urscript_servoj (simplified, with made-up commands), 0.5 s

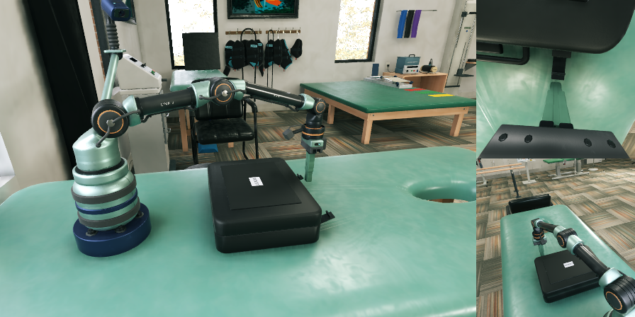R joints -13 76 31 74 14, 571 134 32, -2 -1 -100, 2 100 -1, 0. Camera 211 -653 451, 15 91 -38, 98 -17 -2
servoj([-0.2311, 1.3342, 0.5403, 1.2892, 0.2480])
rq_move(255)

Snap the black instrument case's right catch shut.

servoj([-0.2365, 1.2556, 0.6858, 1.2131, 0.2690])
